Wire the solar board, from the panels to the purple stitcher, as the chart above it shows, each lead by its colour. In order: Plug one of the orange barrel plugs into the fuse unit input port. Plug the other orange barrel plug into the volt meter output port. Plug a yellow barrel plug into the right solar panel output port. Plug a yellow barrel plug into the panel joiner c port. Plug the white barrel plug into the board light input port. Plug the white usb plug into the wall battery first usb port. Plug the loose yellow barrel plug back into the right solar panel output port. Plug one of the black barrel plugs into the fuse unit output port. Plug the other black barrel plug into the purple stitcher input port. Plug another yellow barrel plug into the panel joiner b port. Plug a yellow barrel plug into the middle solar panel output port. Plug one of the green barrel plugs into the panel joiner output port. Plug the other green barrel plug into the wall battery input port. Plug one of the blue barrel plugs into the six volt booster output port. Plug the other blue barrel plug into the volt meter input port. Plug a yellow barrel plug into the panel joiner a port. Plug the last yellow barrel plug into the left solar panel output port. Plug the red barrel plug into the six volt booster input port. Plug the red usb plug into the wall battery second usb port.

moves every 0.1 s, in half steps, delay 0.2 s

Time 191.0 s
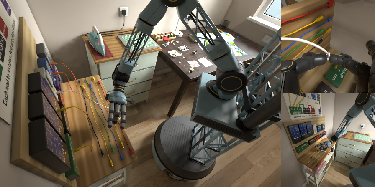C548 R480669343490548413525416451003t500485657i530594677m500511660r470595677e537533422

R478490531467522492500
R480490533466520494500
R478492531466516494500
R473494525467512495500
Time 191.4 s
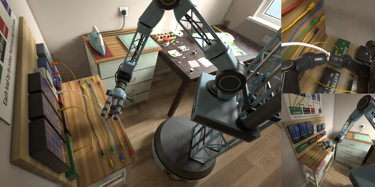C548 R475666350477530407511406467003t500485657i530594677m500511660r470595677e537541434

R467496516470510498500
R456500502474508499500
R442502487482504500500
R430504471490502499500
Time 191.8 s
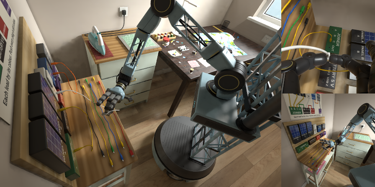C548 R469664355468509406505401489002t500485657i530594677m500511660r470595677e534554445

R422504461
R421504457
R425504458
R438502465
